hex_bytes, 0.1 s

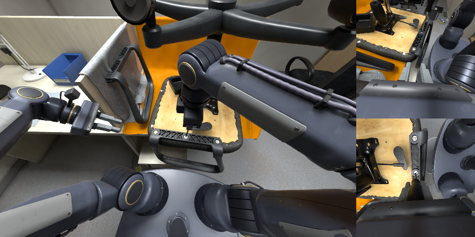R 41 342 227, -1 99 10, -11 10 -99, 27. L -231 382 239, 76 65 9, 11 0 -99, 26. Base. Head 9 54. Camera 571, 0 81 58, 100 0 0

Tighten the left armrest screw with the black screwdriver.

7FF7FE7F88037FD6A5FFF800800800800800800C37800800800800800
